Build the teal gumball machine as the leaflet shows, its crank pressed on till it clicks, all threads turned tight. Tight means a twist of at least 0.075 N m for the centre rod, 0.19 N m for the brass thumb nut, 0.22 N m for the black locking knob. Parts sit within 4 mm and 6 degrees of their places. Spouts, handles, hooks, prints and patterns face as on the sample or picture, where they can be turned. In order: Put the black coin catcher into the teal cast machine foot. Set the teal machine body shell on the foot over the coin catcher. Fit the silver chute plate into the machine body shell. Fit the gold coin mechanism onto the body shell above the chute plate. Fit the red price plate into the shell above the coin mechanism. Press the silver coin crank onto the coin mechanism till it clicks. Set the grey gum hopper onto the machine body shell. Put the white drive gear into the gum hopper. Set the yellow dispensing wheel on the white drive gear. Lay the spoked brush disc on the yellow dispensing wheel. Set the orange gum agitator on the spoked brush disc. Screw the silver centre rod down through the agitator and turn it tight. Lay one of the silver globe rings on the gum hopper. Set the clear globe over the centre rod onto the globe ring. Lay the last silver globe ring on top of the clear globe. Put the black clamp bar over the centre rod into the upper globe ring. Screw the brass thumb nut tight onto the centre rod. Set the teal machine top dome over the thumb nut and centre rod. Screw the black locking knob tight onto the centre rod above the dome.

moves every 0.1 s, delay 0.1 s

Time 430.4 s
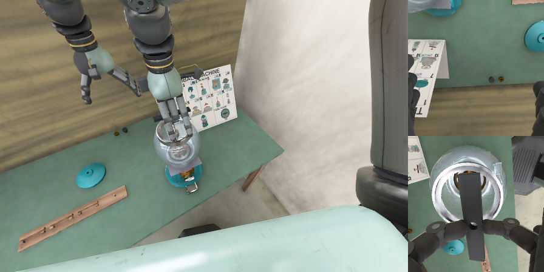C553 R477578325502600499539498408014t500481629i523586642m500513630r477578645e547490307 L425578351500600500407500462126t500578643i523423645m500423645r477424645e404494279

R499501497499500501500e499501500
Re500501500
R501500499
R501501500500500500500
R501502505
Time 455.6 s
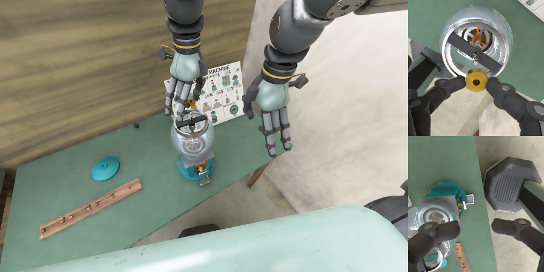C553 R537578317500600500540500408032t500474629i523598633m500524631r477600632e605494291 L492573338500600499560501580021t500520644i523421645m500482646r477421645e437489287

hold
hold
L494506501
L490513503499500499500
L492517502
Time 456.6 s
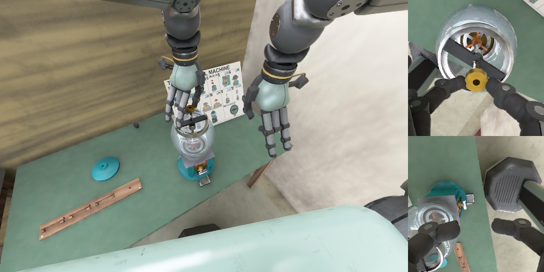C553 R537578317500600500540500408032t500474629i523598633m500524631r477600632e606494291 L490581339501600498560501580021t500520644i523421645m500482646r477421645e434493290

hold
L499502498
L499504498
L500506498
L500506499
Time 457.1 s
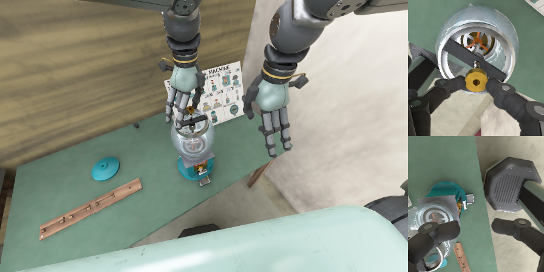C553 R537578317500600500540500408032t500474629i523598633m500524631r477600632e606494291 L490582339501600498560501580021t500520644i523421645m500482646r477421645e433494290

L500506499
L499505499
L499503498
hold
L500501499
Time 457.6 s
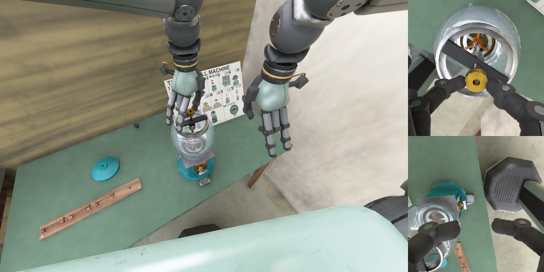C553 R537578317500600500540500408032t500474629i523598633m500524631r477600632e606494291 L490584339501600498560501580021t500520644i523421645m500482646r477421645e433495291

hold
hold
L499505499
L500511498
L500513499
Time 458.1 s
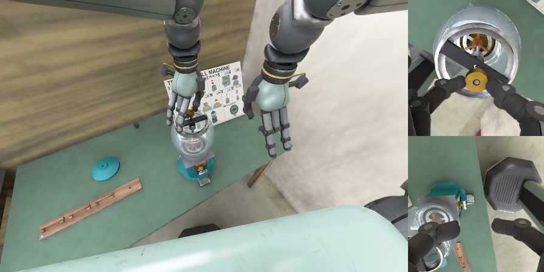C553 R537578317500600500540500408032t500474629i523598633m500524631r477600632e606494291 L490587339501600498560501580021t500520644i523421645m500482646r477421645e433496292

L499511499
L499507499
hold
hold
hold
hold
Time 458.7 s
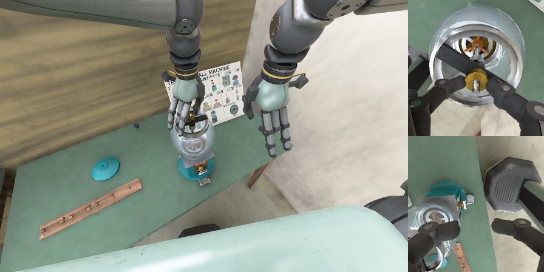C553 R537578317500600500540500408032t500474629i523598633m500524631r477600632e606494291 L490590339501600498560501580021t500520644i523421645m500482646r477421645e432497293

hold
hold
L499500499
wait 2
L499501499
L499504498
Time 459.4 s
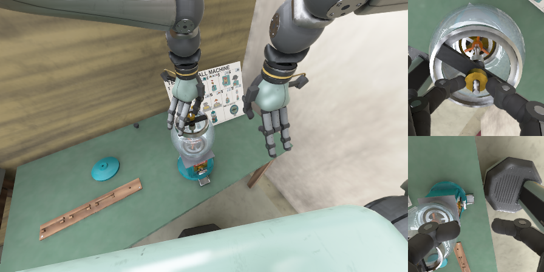C553 R537578317500600500540500408032t500474629i523598633m500524631r477600632e606494291 L490590339501600498560501580021t500520644i523421645m500482646r477421645e432497293

L499506498
L499506499t500490497i500501500m500515495r500501500
L499500499t500489496m500517493
Lt500487495m500520492
L499501499i500501500r500501500
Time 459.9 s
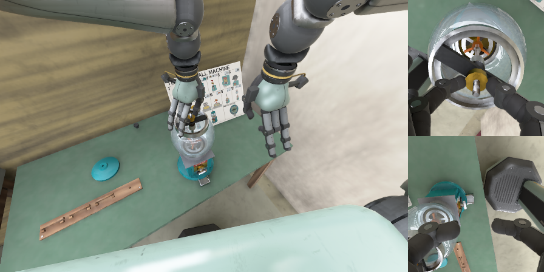C553 R537578317500600500540500408032t500474629i523598633m500524631r477600632e606494291 L490591339501600498560501580021t500520644i523422645m500482646r477422645e432498293

hold
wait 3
L499500499500504500500t500486495m500522491
L499500499500509500500
L499501499501517500500
L499501499501526499500
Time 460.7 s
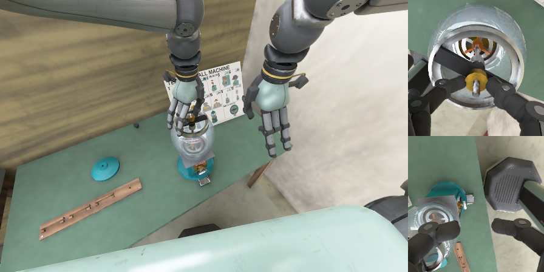C553 R537578317500600500540500408032t500474629i523598633m500524631r477600632e606494291 L490591339501600498571500570021t500520644i523423645m500482646r477423645e433497293

L499501499500534499500
L499501499500541499500
L499501499501544499500
L499501499501545499500
L499501499500544499500
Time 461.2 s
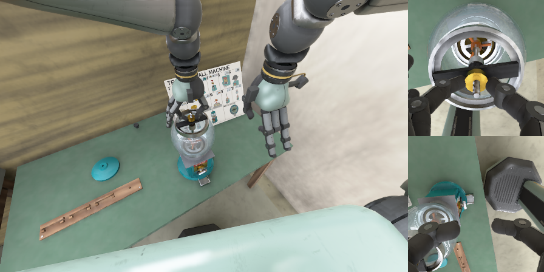C553 R537578317500600500540500408032t500474629i523598633m500524631r477600632e606494291 L490591339501600498600499501021t500520644i523423645m500482646r477423645e436493290

L500501499500544499500
L500501499500544499500
L499500499500545499500
L500501499501544498500
L500501499501545498500
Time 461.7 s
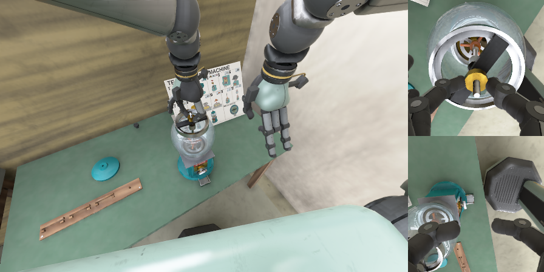C553 R537578317500600500540500408032t500474629i523598633m500524631r477600632e606494291 L489591339501600498567498425021t500520644i523423645m500482646r477423645e440488285

L500501498500545499500
L500501498500545499500
L500501498500542499500
L499501498500525500500
L499500498500508500500
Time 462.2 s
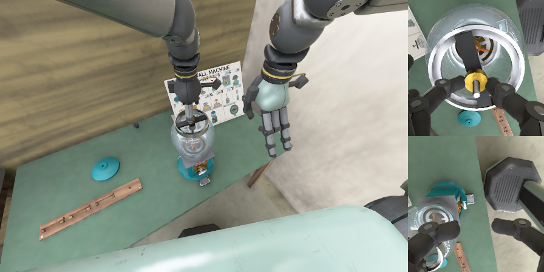C553 R537578317500600500540500408032t500474629i523598633m500524631r477600632e606494290 L489591339501600499499499400020t500520644i523423645m500482646r477423645e446483281

hold
hold
L499501498500498500500t500489496m500517494e504498498
L500501498500495500500t500496499m500506498e504499498
L501501497500491500500t500501500m500499500
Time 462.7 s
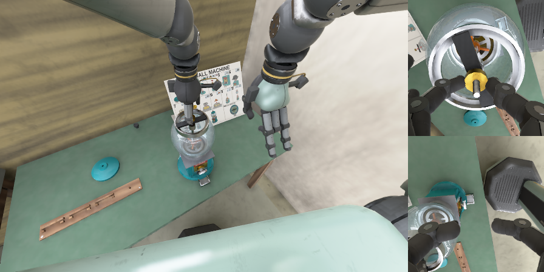C553 R537578317500600500540500408032t500474629i523598633m500524631r477600632e606494291 L489591339501600499501499400021t500520644i523423645m500481646r477423645e447482279

L501501498501486501500
L500501498501478501500t500501500
L501501498500470500500t500501500m500501500
L500501499500459500500t500503500m500499500
L499501499500451501500t500508500i500492496m500495500r500492496
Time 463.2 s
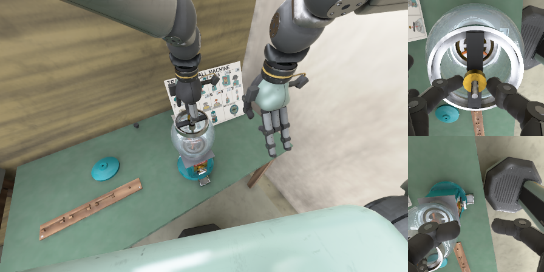C553 R537577317500600500540500408032t500474629i523598633m500524631r477600632e606494291 L490591339500600499549499413026t500522645i523423645m500478647r477423645e444484282

L500500499501447501500t500508500i500486493m500494500r500486492
L500500499501446500500t500506500i500482490m500495500r500486492
L500500499500446500500i500484490r500484490
L500500499500446500500t500501500i500488491r500488492
L500501499500446501500i500492494r500490493
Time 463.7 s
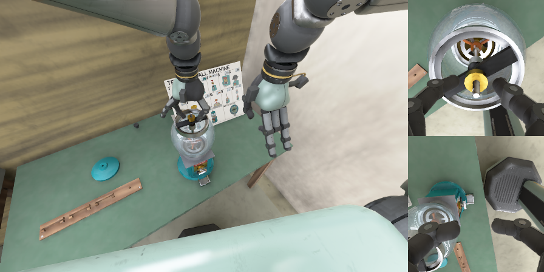C553 R537577317500600500540500408032t500474629i523598633m500524631r477600632e606494290 L490591339501600499600499497039t500529645i523402633m500473647r477403634e437490288

L500501499500447501500
L500501499501446501500i500497497r500497497e494510508
L500500499501445501500
L500500499500446500500
L500501499500446500500
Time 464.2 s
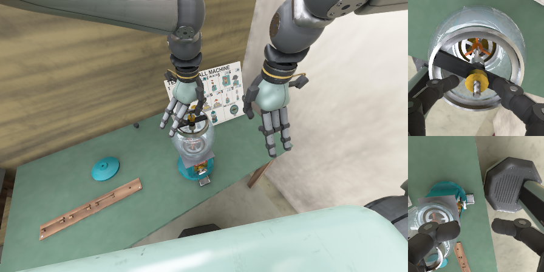C553 R537577317500600500540500408032t500474629i523598633m500524631r477600632e606494291 L490591339500600500555500584039t500529645i523398629m500473647r477398630e433497293

L499501499500445500500
L500500499501446501500e497508505
L500500498500447501500e501501501
L500500498500447500500e500501501
L500501499501445500500e500500500
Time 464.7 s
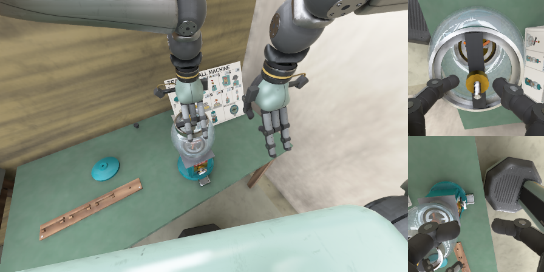C553 R537578317500600500540500408032t500474629i523598633m500524631r477600632e606494291 L490591339500600499456501590039t500529645i523398629m500473647r477398629e431501295

L499501499500446500500e501499499
L499500499500447500500e501500500
L499500499500446501500e500501501
L500501499500445500500e500501501
L500501499501446500500e501499499
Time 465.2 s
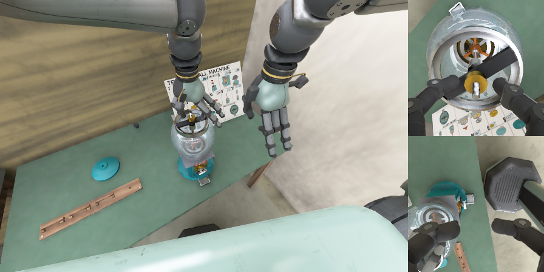C553 R537578317500600500540500408032t500474629i523598633m500524631r477600632e606494291 L490591339500600499400500508039t500529645i523398629m500472647r477398629e431501295

L499500499501445500500e500500500
L500500498500446500500e500499500
L500501498500445500500e500501501
L499501499500445501500e500502501
L499500499500445500500e498505503
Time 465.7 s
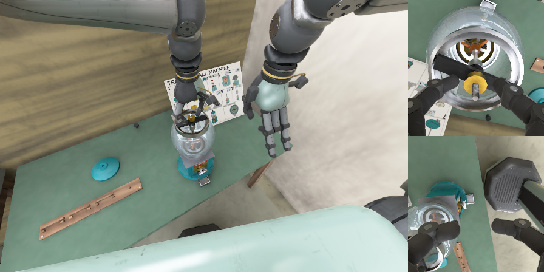C553 R537578317500600500540500408032t500474629i523598633m500524631r477600632e606494291 L489591339500600500443500418039t500529645i523398629m500472647r477398629e432501295

L500500499500450500500
L500501499500470500500
L500501499501489500500
hold
L500500498500500500500
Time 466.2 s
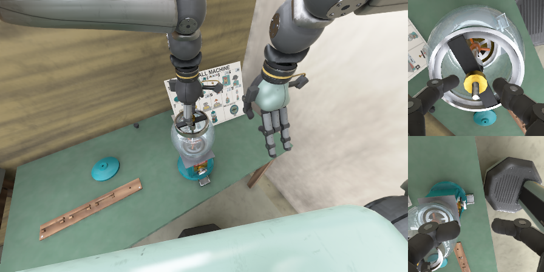C553 R537578317500600500540500408032t500474629i523598633m500524631r477600632e606494290 L490591339500600500488500401039t500529645i523398629m500472647r477398629e430503297

Lt500499500m500502500
L499501499500501500500t500495500m500505500
L499501500
L500500500500502500500t500495500m500505500
L500500499500503500500t500495500m500505500
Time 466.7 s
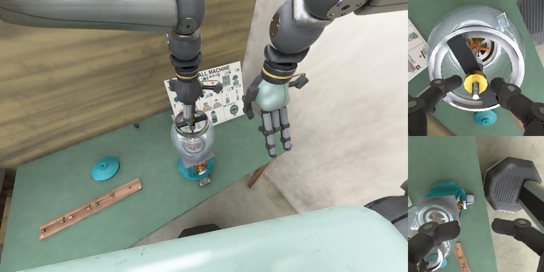C553 R537578317500600500540500408032t500474629i523598633m500524631r477600632e606494291 L490591339500600500486500401030t500525645i523398629m500477647r477398629e431503297

L500501498500504500500t500495500m500505500
L499501498500506500500t500495500m500505500
L499500499500512500500t500495500m500501500
L500500499500518500500t500498500m500505499
L500501499500529500500t500493497i500504503m500513495r500503503
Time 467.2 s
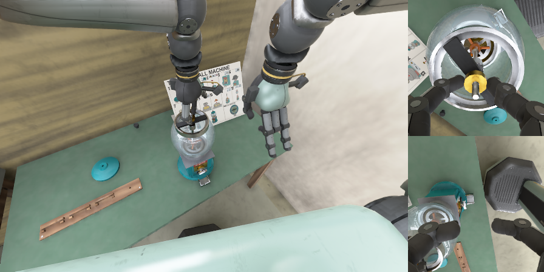C553 R537578317500600500540500408032t500474629i523598633m500524631r477600632e606494291 L490591339500600499468499405024t500521645i523398629m500480647r477398629e431502296

L499501499500540500500t500488495i500506505m500522491r500505504
L499501499500544499500t500486494i500506505m500523490r500506505
L500500499500545499500t500485494i500506505m500523490r500506505
L499500499500545500500i500506505r500506505
L500500498500545500500i500507505m500522491r500507505
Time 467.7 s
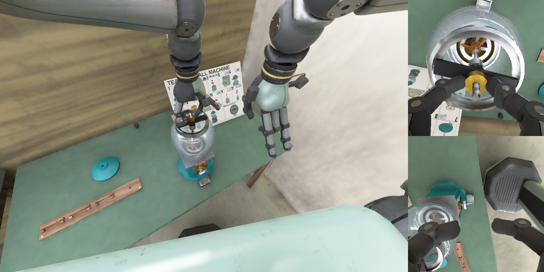C553 R537578317500600500540500408032t500474629i523598633m500524631r477600632e606494291 L490591339500600500409500458020t500520644i523405636m500482646r477405635e433499294

L500500499500546500500t500486495i500507504r500507504
L499500499500545500500i500507504r500507504
L499500499500545500500i500507504r500507504
L500500499500546499500i500507504r500507504
L500500499500544499500i500507504r500507504
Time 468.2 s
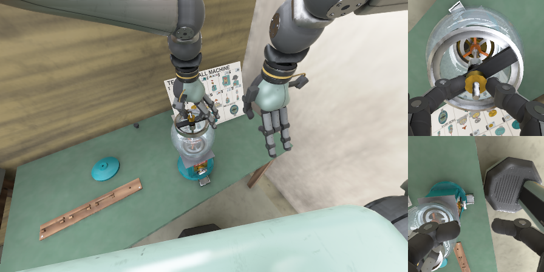C553 R537578317500600500540500408032t500474629i523598633m500524631r477600632e606494291 L490591339500600500410500543020t500520644i523416642m500482646r477415641e435494291

L499500499500545500500i500506503r500507503
L500501499500545500500
L500500499500545500500
L499500498500545500500
L500501499500545500500
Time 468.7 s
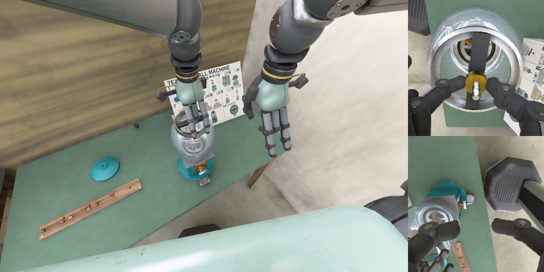C553 R537578317500600500540500408032t500474629i523598633m500524631r477600632e606494291 L490591339500600500474500597020t500520644i523421645m500482646r477422645e438490287

L500501499500545500500
L499500498499545499500
L499501498499545499500
L500501498500545500500
L500500498500545500500
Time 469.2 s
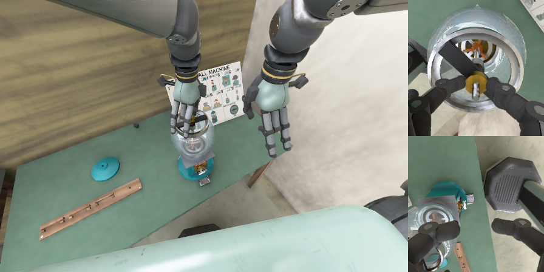C553 R537578317500600500540500408032t500474629i523598633m500524631r477600632e606494290 L490591339500600499556500583020t500520645i523421645m500482646r477422645e443486283

L499500498500546499500
L499501498500545499500
L499501498500545500500
L499501498500545500500
L499501498500545500500
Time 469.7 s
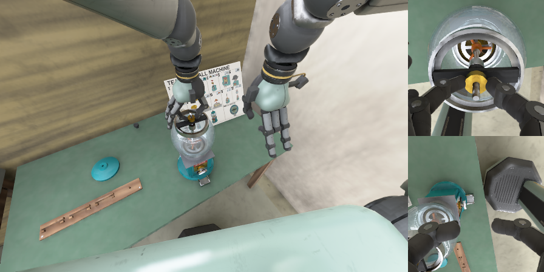C553 R537578317500600500540500408032t500474629i523598633m500524631r477600632e606494290 L490591339500600500599500511020t500520645i523421645m500482646r477422645e449482279

L499501498499545500500
L499501498499545500500
L499501498500545499500
L498501498500545499500
L498501498500545499500
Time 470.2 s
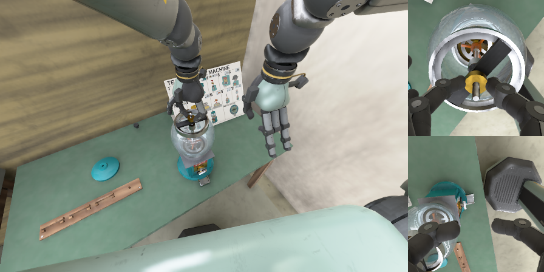C553 R537578317500600500540500408032t500474629i523598633m500524631r477600632e606494291 L490591339500600500573500432020t500520645i523421645m500482646r477422645e455480275

L498501498500545500500
L499501498500545500500
L498501498499546500500
L498501498499534500500
L498501498500516500500
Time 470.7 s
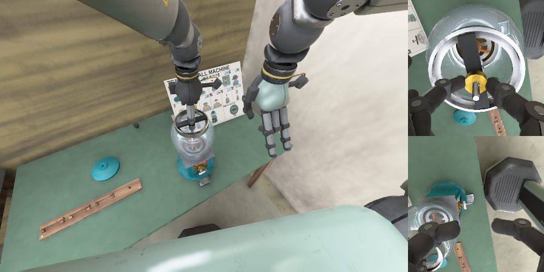C553 R537578317500600500540500408032t500474629i523598633m500524631r477600632e606494290 L490591339500600499501500400020t500520644i523421645m500482646r477422645e457480274

hold
hold
L498501499500497500500t500489496i500501500m500517494e492502505
L498501499500495500500t500496499m500506498e488503507
L498501499500491500500t500501500i500499500m500499500e487503507
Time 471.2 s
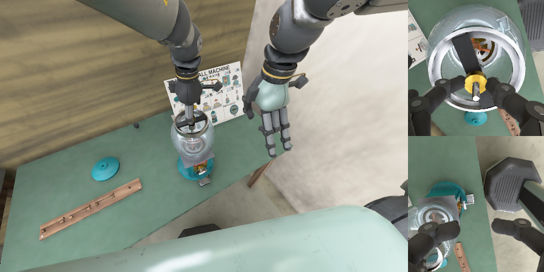C553 R537578317500600500540500408032t500474629i523598633m500524631r477600632e606494291 L490591339500600500500500400021t500520645i523422645m500481647r477422645e455480275

L497501499500486500500i500499500e486504508
L498501499500478500500t500501500
L499500499500470500500t500501500m500500499e485506510
L500500499500459500500t500503500i500497499m500497500r500497499e479510515
L500501499501451500500t500508500i500490495m500493500r500490495
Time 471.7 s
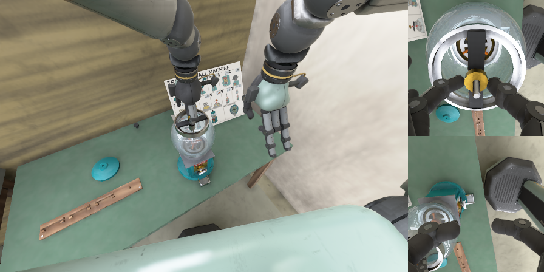C553 R537578317500600500540500408032t500474629i523598633m500524631r477600632e606494291 L489591339500600499549499413026t500522645i523420645m500479646r477422644e446483281

L500501499501447501500t500509500i500486492m500493500r500487493
L500500499500447501500i500484490m500495500r500486492
L500500498500446500500t500503500i500487490m500498500r500488492
L500501499500446500500t500499500r500490493
L500501499500445501500t500499500i500494495r500491493
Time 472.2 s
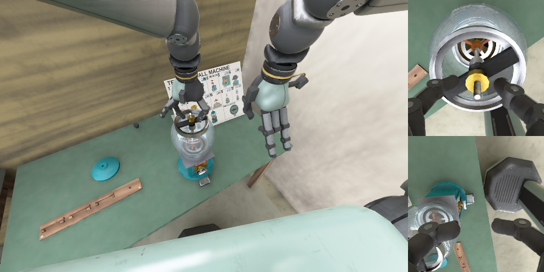C553 R537578317500600500540500408032t500474629i523598633m500524631r477600632e606494291 L489591339501600499600499497040t500530645i523402633m500473646r477404634e438489287

L500500499500447501500i500496496
L500500499501446501500
L500501499501446500500
L500501499501447500500i500499499
L500500499500446500500
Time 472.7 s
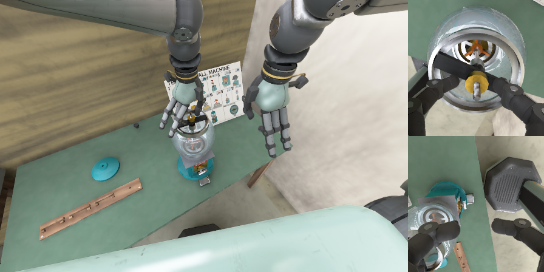C553 R537578317500600500540500408032t500474629i523598633m500524631r477600632e606494291 L489591339501600500555500584039t500529645i523398629m500473647r477398630e433496292

L500500498500446501500e498508505
L500501499500446501500
L500500499500445500500e497509506
L499501499500445500500e498505503
L499501499500447500500e500502501
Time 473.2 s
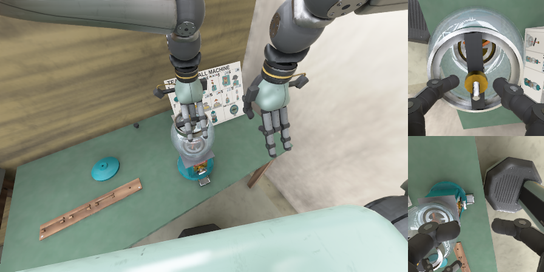C553 R537577317500600500540500408032t500474629i523598633m500524631r477600632e606494290 L489591339500600499456501590039t500529645i523398629m500473647r477398630e431500295

L500500498500446501500e500501501
L500500498501446501500e500501501
L500501499501446500500e499502501
L499501499500446500500e500499499
L499500499500447500500e501499500
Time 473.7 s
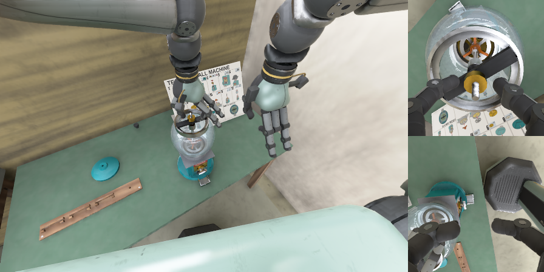C553 R537577317500600500540500408032t500474629i523598633m500524631r477600632e606494290 L489591339500600500400500508039t500529645i523398629m500473647r477398630e431501295

L500500499500446500500e501499500
L500501499500446500500e500501501
L500501498500445500500e500501500
L499500499501446500500e499502501
L499500499501446501500e500501501
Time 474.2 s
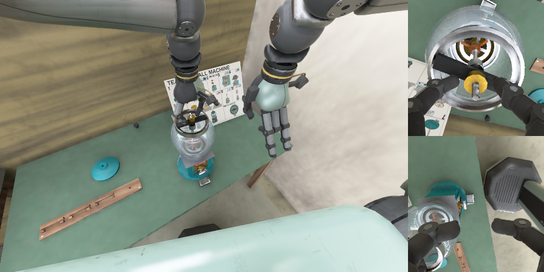C553 R537577317500600500540500408032t500474629i523598633m500524631r477600632e606494290 L489591339500600500443500418039t500529645i523398629m500473647r477398630e431501295

L500500498500450500500
L500501498500470500500
L499501499500489500500e500501500
hold
hold
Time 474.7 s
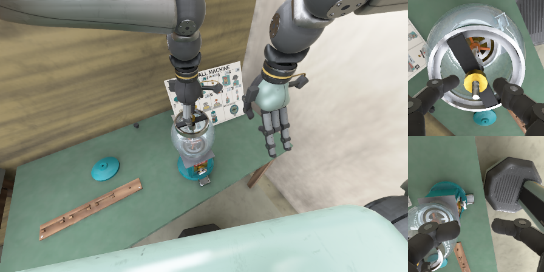C553 R537577317500600500540500408032t500474629i523598633m500524631r477600632e606494290 L489591339500600499488499401039t500529645i523398629m500473647r477398630e431502296

hold
hold
L500501500t500497500m500503500
L501500500t500495500m500505500
L501500499500501500500
L500500499500502500500t500495500m500505500
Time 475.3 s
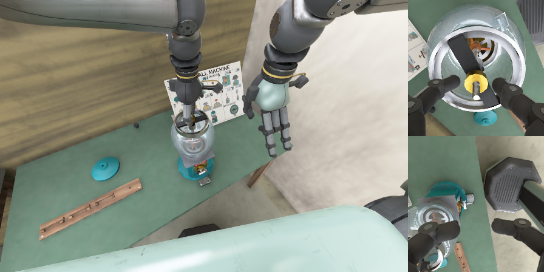C553 R537577317500600500540500408032t500474629i523598633m500524631r477600632e606494290 L490591339500600499487499401033t500527645i523398629m500476646r477398630e431502296

L500501499500503500500t500495500m500505500
L500501499500505500500t500495500m500505500
L500500499500509500500t500495500m500505500
L499500499500514500500t500497499m500504499
L499501499500524499500t500492497i500502502m500513495r500504503
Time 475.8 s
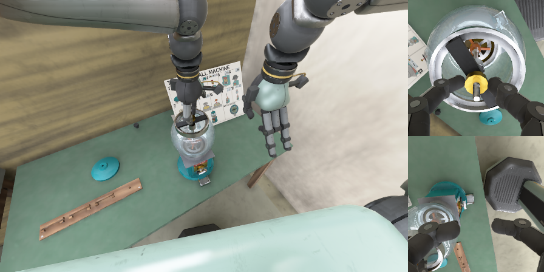C553 R537577317500600500540500408032t500474629i523598633m500524631r477600632e606494290 L490591340500600499475499403025t500522645i523398629m500480647r477398630e432501296

L499501499500535499500t500487494i500504504m500520491r500506505
L499501499500543500500t500485494i500506505m500522490r500506505
L499500499500545500500t500485494i500506505m500522491r500506505
L499500499500544500500t500485495i500506505r500506505
L499500499500545499500i500507505r500507505
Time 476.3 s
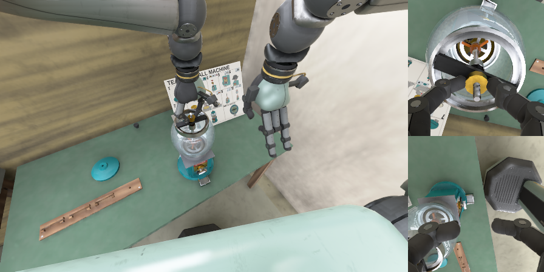C553 R537577317500600500540500408032t500474629i523598633m500524631r477600632e606494291 L490591339500600499417500444022t500521644i523403634m500482646r477405635e433498293

L499500499500545499500i500507505r500507504
L499500499500546500500i500507504r500505503
L500500500500546500500t500486495i500507504r500506503
L500500500500545500500i500507504r500507504
L499500499500545499500i500507504
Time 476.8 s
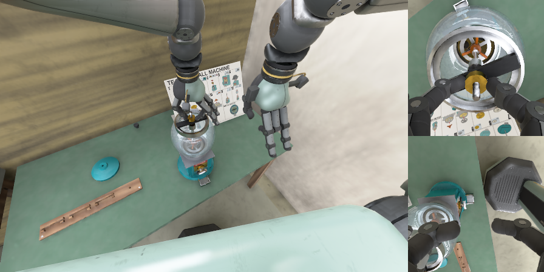C553 R537577317500600500540500408032t500474629i523598633m500524631r477600632e606494291 L490591340500600499404500527021t500520644i523413640m500482646r477414641e436493290

L499500499500545499500i500507504r500506503
L500500500500545500500
L500500500500544500500
L500500499500545499500
L500501499500546499500i500502500r500502501
